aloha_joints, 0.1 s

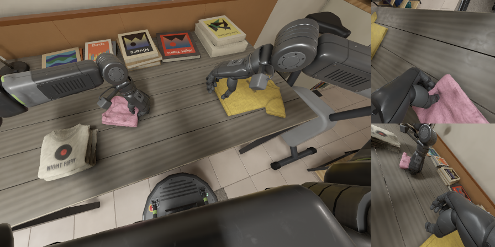R joints 107 72 -87 131 86 -60 19, 439 -201 901, 0 0 -100, 74 67 0, 34, tips 15 23 125, 21 71 126, 4 71 125, -13 71 121, -27 74 110. L joints 97 33 -98 97 93 -74 -48, 500 122 759, 16 42 -89, 31 83 45, 6, tips 15 -35 125, 21 -54 126, 4 -58 125, -13 -57 122, -28 -56 109. Torso joints 178. Base. Head -12 52. Camera 175 -16 1240, 43 -13 -89, -20 -98 4
[1.701, 0.570, -1.703, 1.688, 1.629, -1.290, -0.834, 0.06, 0.015, -0.035, 0.125, 0.021, -0.054, 0.126, 0.004, -0.058, 0.125, -0.013, -0.057, 0.122, -0.028, -0.056, 0.109, 1.876, 1.265, -1.517, 2.289, 1.500, -1.051, 0.338, 0.35, 0.015, 0.023, 0.125, 0.021, 0.071, 0.126, 0.004, 0.071, 0.125, -0.013, 0.071, 0.121, -0.027, 0.074, 0.110, 0.178, 0.000, 0.000, 0.000, -0.208, 0.914]

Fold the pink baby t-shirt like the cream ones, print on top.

[1.703, 0.568, -1.710, 1.693, 1.617, -1.291, -0.825, 0.00, 0.015, -0.042, 0.124, 0.021, -0.047, 0.125, 0.004, -0.053, 0.125, -0.013, -0.052, 0.122, -0.028, -0.051, 0.109, 1.876, 1.265, -1.518, 2.289, 1.500, -1.051, 0.338, 0.35, 0.015, 0.023, 0.125, 0.021, 0.072, 0.126, 0.004, 0.072, 0.125, -0.012, 0.071, 0.121, -0.027, 0.074, 0.110, 0.178, 0.000, 0.000, 0.000, -0.208, 0.914]
